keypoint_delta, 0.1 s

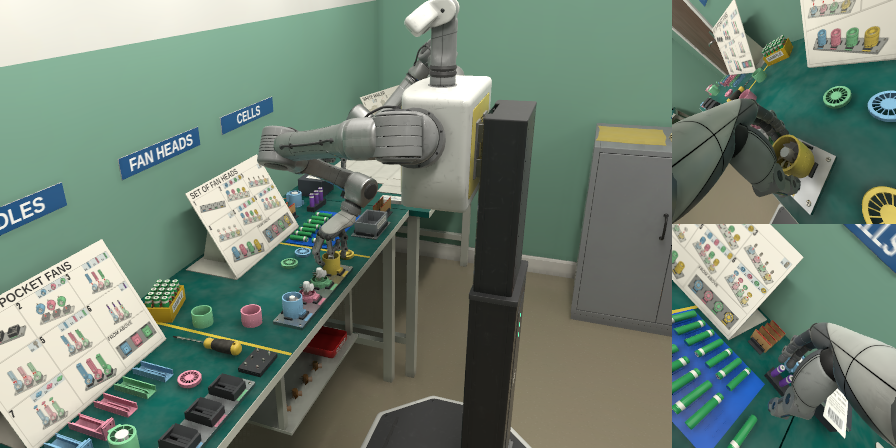R -40 695 2080, -1 100 0, -99 -1 13, 56, tips 13 15 134, 25 87 136, 7 87 136, -11 43 71. L -42 804 1598, 0 100 0, 83 0 56, 63, tips 12 -12 134, 25 -91 136, 7 -90 135, -11 -43 68. Base. Camera 863, -1 40 92, 100 4 0

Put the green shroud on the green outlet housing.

R500500500505500500496500501t500500500i500500500m500499500r500500499 L500497500496500497503500502t500500500i500500500m500500500r500500503 B500500500
